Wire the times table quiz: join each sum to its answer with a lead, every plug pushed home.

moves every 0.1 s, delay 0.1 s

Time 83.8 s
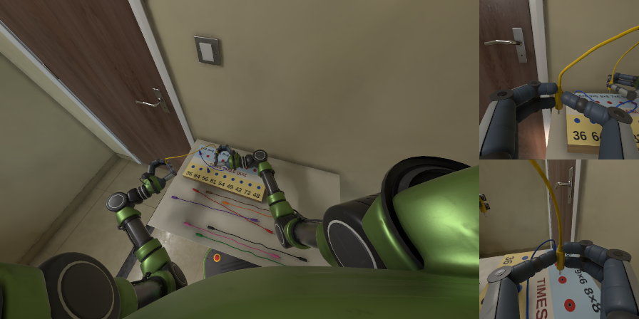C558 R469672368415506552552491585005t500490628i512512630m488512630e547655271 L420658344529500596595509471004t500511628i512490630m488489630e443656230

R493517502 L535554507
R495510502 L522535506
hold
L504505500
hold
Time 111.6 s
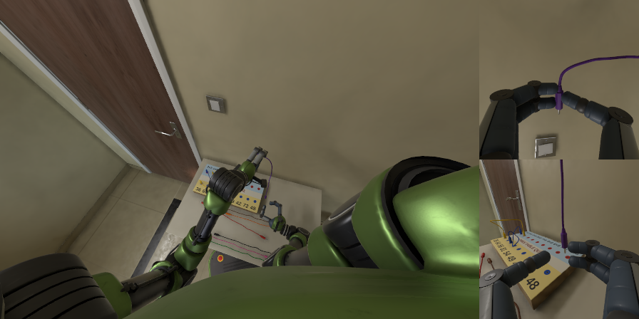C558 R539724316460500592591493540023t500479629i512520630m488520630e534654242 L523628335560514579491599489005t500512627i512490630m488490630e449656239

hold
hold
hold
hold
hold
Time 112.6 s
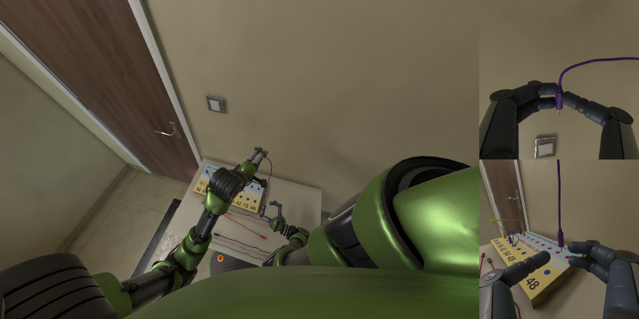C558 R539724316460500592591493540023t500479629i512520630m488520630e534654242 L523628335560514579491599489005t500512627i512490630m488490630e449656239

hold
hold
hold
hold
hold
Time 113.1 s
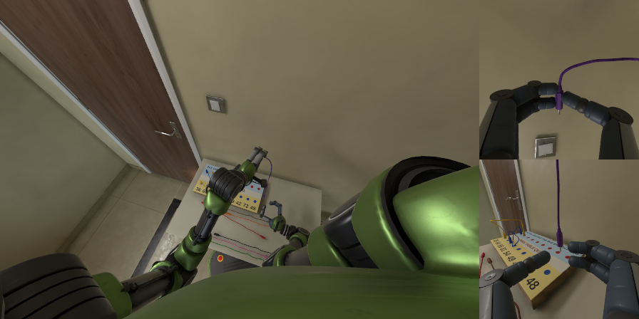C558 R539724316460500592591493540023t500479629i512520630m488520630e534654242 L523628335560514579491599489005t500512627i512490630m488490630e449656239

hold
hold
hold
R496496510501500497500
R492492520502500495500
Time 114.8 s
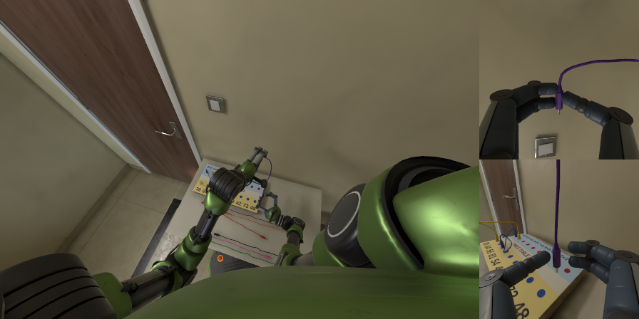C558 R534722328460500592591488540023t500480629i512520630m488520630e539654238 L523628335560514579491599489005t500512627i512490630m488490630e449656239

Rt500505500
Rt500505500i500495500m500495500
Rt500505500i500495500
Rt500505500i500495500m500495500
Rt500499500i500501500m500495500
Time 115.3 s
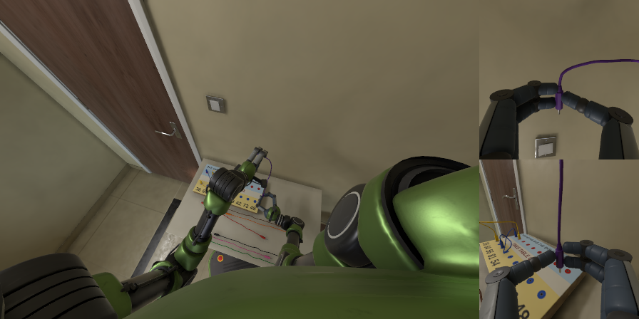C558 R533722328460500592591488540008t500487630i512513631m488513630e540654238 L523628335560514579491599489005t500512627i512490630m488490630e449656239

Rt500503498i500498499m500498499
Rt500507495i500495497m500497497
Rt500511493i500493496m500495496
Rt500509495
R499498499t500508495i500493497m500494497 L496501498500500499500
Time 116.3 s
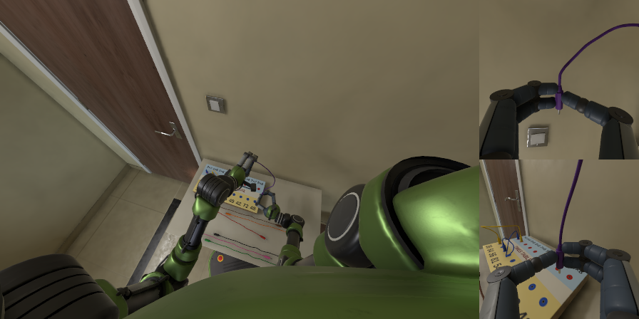C558 R530716330456500590589488544005t500490628i512512630m488512630e539654234 L509636332560512579499599486005t500512627i512490630m488490630e440656225

R472476517500491499500 L429546482494495486500
R470478518499491500500 L432546484494495484500
R469480519499491500500 L435546485493494483500
R469482520499491500500 L439546487492493480500
R468483521500491499500 L442546488491493479500
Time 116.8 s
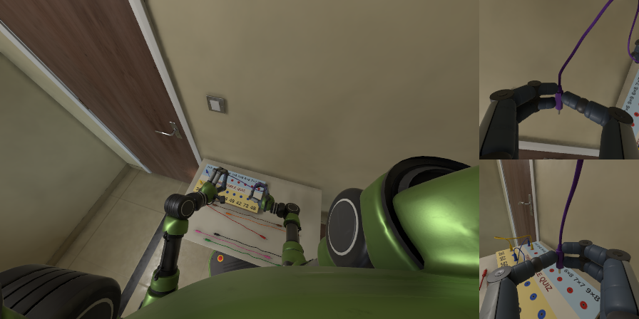C558 R519708337446502584584488554005t500490628i512512630m488512630e544654233 L484653327557508582518596478005t500512627i512490630m488490630e439652204

R468484522500491499500 L447545491491493477500
R467485522500492499500 L451545496490493476500
R467486522500492500500 L456544510490492476500
R466486521500491500500 L460542522490492476500
R466486522499491499500 L468539520490492475500
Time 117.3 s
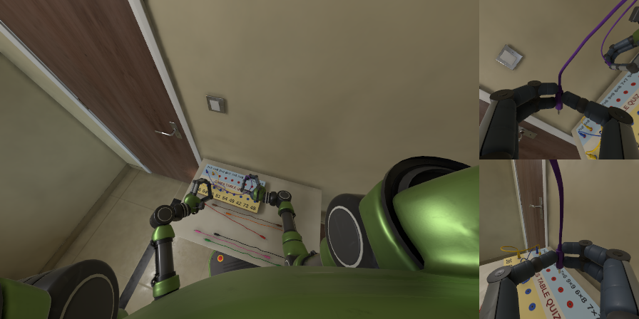C558 R506702346437502578577487563005t500490628i512512630m488512630e549655239 L463672326550502586550581469005t500512627i512490630m488490630e452651200

R466487522499491499500 L476536509488492472500
R466487522499491499500 L488532500487491469500
R466488520500491499500 L498528495486490467500
R467488520500491499500 L510522492486490467500
R467488520499491499500 L520517490486491468500
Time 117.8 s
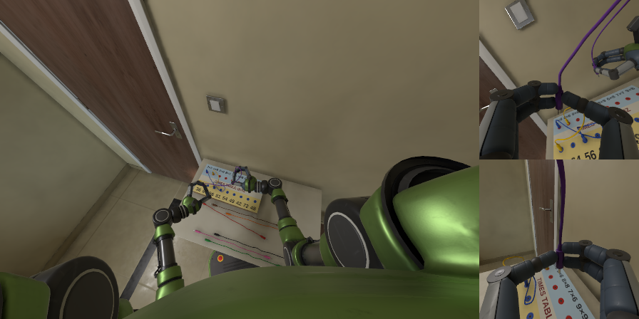C558 R492697355428504569568487572005t500490628i512512630m488512630e551656249 L456685330540499592581548466004t500512627i512490630m488490630e453653208

R468489521499490500500 L531514491487492470500
R468490520499490500500 L539512495488492473500
R473491518499490499500 L545510502492494481500
R478493514500492499500 L546508508
R486495508500494499500 L535505507
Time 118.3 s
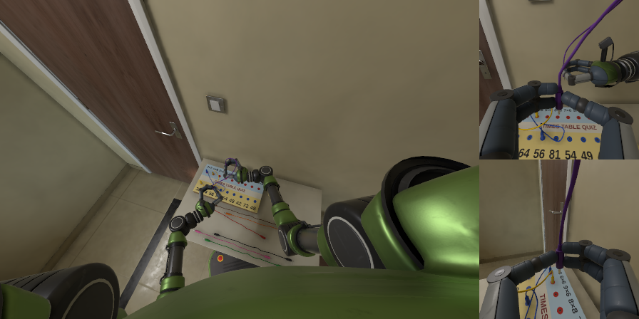C558 R478693364419506558557487581005t500490628i512512630m488512630e548655267 L471691329528501596596508472004t500512627i512490630m488490630e445652203

R493497503 L521502504
hold
hold
L501499499500501500500
hold
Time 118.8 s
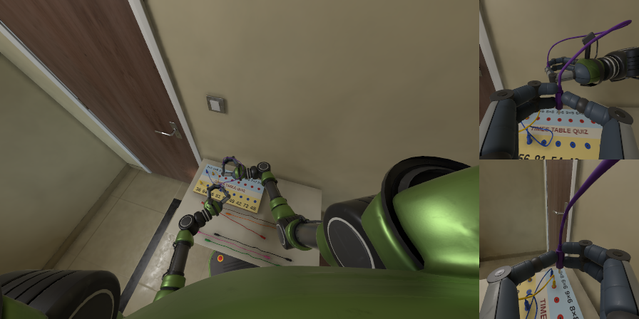C558 R476692365417506556555487583005t500490628i512512630m488512630e548655269 L476692330528501596596508472004t500512627i512490630m488490630e442652203

hold
hold
hold
R500501499 L500500499
R500504499e500504500 L500504499e500504500
R500511499e500511500 L500511499e500511500
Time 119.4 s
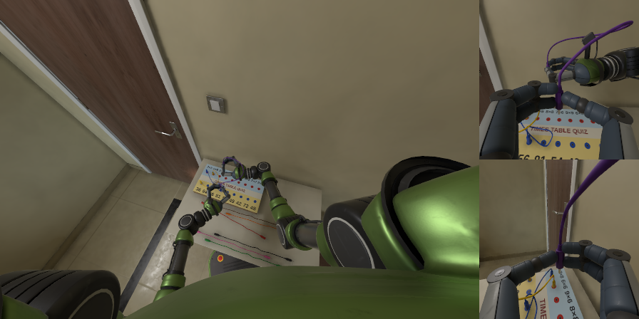C558 R477692365417506556555487583005t500490628i512512630m488512630e548655269 L476692330529502596595507471004t500512627i512490630m488490630e443652204

R500518499e500519500 L500518499e500519500
R500525499e500524501 L500525499e500525501
R500531499e500526502 L500531499e500528502
R501533499e500527502 L500533499e500529502
R501531499e500528502 L500531499e500529502
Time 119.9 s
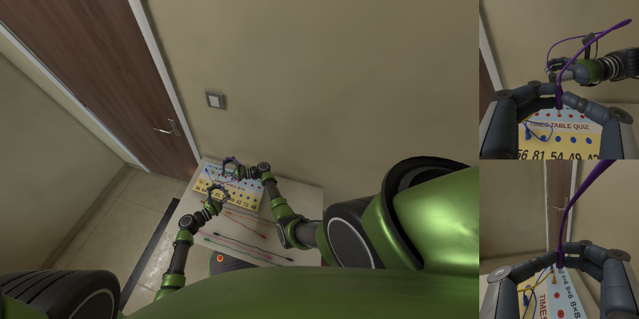C558 R476693365417506556555487583005t500490628i512512630m488512630e548655270 L476693330529502596595507471004t500512627i512490630m488490630e443653204

R501528499e500528501 L500529499e500528501
R500527499e500528500 L500528499e500528500
R500527499e500528500 L500528499e500528500
R500526499e500528500 L501526499e500528499
R500526500e500528500 L501526499e500528499
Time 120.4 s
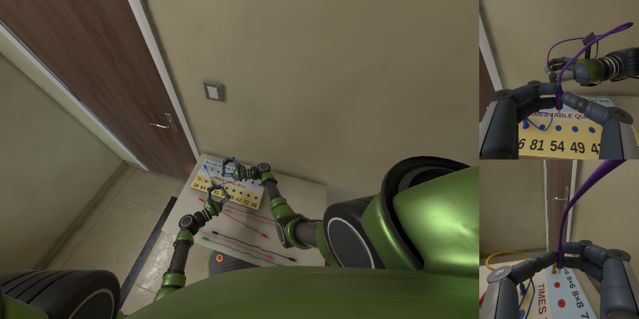C558 R477694365417506556555487583005t500490628i512512630m488512630e548655270 L476694330529501596595507471004t500512627i512490630m488490630e443653205

R500526500e500528500 L501526499e500528499
R500528499e500528500 L500528499e500528500
R500527499e500528500 L500528499e500528500
R500527499e500528500 L500527499e500528500
R500527499e500528500 L500527499e500528500
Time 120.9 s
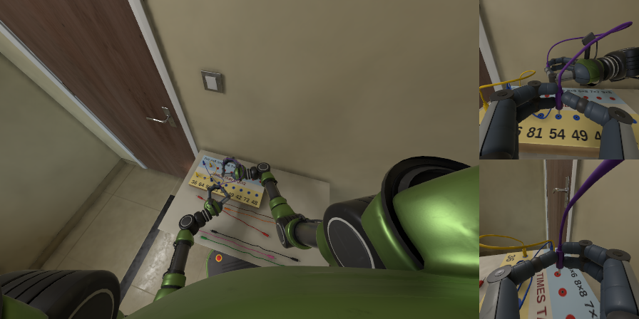C558 R476694365417506556555487583005t500490628i512512630m488512630e548656270 L476694330529502596595507471004t500512627i512490630m488490630e443654205

R500527499e500528500 L500527499e500528500
R500525499e500528499 L500525499e500528499
R500521499e501528497 L500521499e500527497
R500514499e501521497 L500514499e500520497
hold
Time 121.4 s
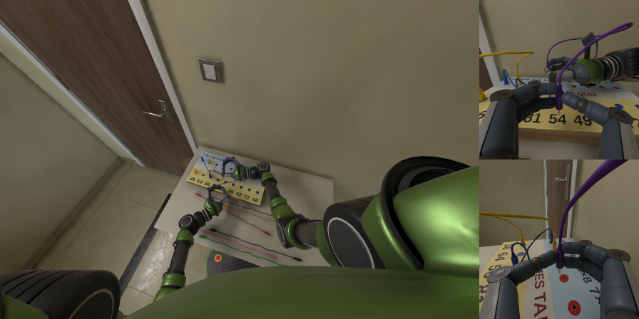C558 R476693365417506556555487583005t500490628i512512630m488512630e548655270 L476693330529502596595507471004t500512627i512490630m488490630e443653204

hold
R501500499
hold
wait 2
R487501508498500501500 L505501515
R474503516496501502500 L510503530
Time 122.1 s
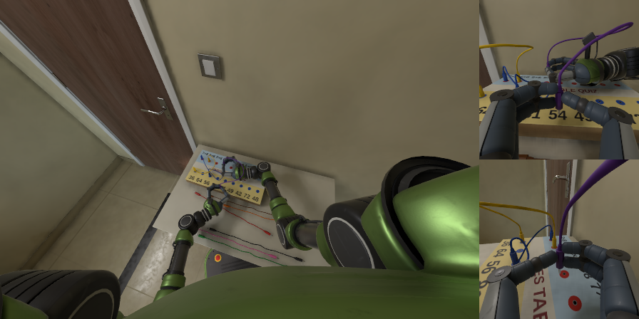C558 R477692365417506556555487583005t500490628i512512630m488512630e548655269 L476692330529502596595507471004t500512627i512490630m488490630e443652204

R466505522496501503500 L513506539
R467508520496501502500 L512508538
R476507515497500502500 L508507527
R485505508 L505505516
hold
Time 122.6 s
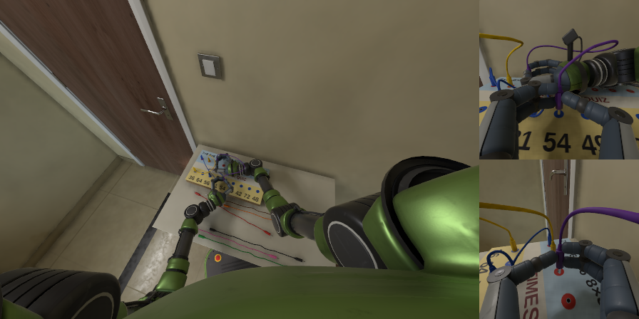C558 R466695372418506556556493583005t500490628i512512630m488512630e543652280 L480694342529501596595507471004t500512627i512490630m488490630e442655216

hold
L501500500
hold
hold
hold
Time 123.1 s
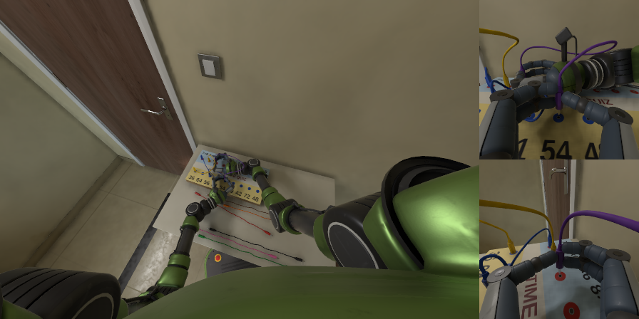C558 R464695373417506556556494583005t500490628i512512630m488512630e542651283 L481695344529501596595507471004t500512627i512490630m488490630e442656218

R500502499501500499500 L500501499
R499504499502500499500 L499503498
R499506499 L499505499
R499507499501500499500 L499506499
R500507499499500498500 L500506499
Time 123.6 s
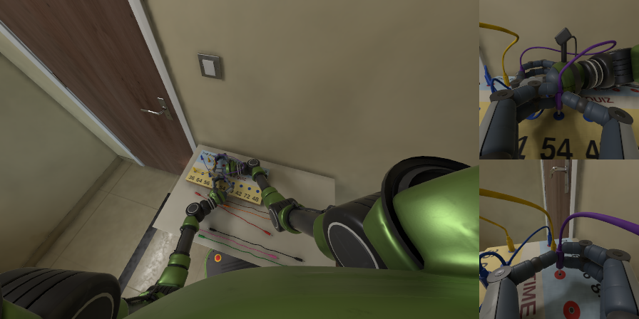C558 R464697373417506556555492583005t500490628i512512630m488512630e542651283 L481696344529501596595508471004t500512627i512490630m488490630e442656219

R501506499498500496500 L500507498499500500500
R502506498497500495500 L500507498
R503507497496500494500 L500507498498500501500
R503506498497500495500
hold
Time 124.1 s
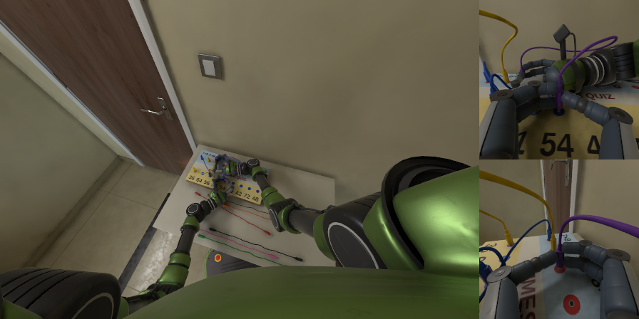C558 R464699373418513556555492583005t500490628i512512630m488512630e542651283 L481699345529503596595508471005t500512627i512490630m488490630e442656220

L500503499
hold
R500502498
hold
R500503498501500500500t500512492i500490494m500491495 L500503499500500501500t500489493i500510495m500510495
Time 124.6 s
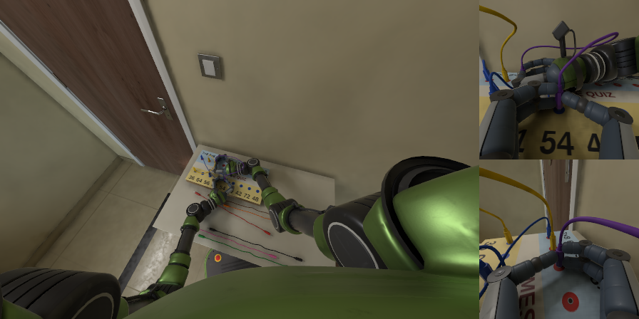C558 R464700373418514556555491583004t500490628i512512630m488511630e542651283 L481699345529503596595508471004t500512627i512490630m488490630e442656220

R500506498502500499500t500515490i500487493m500488493 L501506499500500502500t500486490i500512493m500513493
R500509498503499498500 L501509499501500503500t500486490
R500511498 L501511498501500504500i500513493
R500512498502499498500 L500513498
R500512499 L500514498
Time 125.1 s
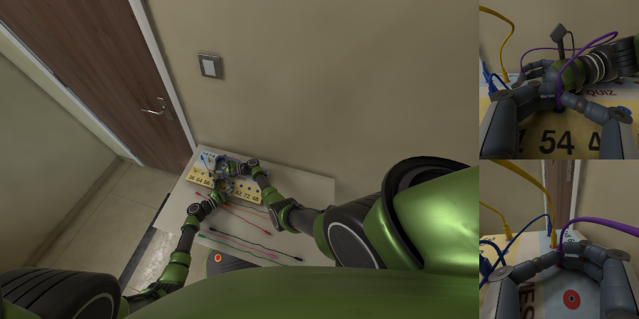C558 R464701373418513555554488583003t500492627i512512630m488511630e542651284 L481700345529502596595511471003t500510626i512490630m488490630e442656221

R501513499 L500514499
hold
hold
L500511499
hold
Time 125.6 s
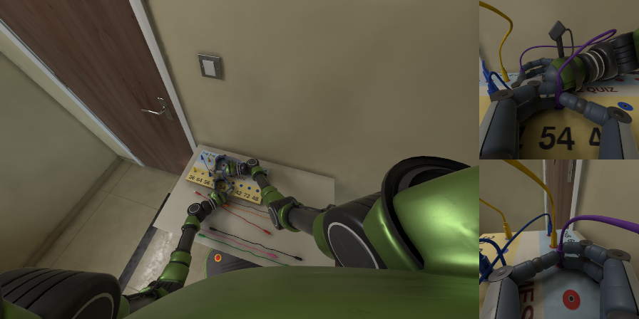C557 R464701374418513555554486583003t500492626i512512630m488511630e541651287 L481701346529502596595513471002t500509625i512490631m488490630e442656224

hold
R500507499t500511492i500487493m500489493 L500505499t500490494i500512493m500512493
R501502499t500504498i500493497m500495497 L500500499t500496499i500506496m500505497
R501501499t500495502i500500499m500501500 L500499499t500504503i500498499m500498500
R501501498t500492503i500502500m500504500 L500499498t500507504i500496500m500495500
R505500495t500493503i500503500m500504501 L499498494t500507504i500496500m500495500
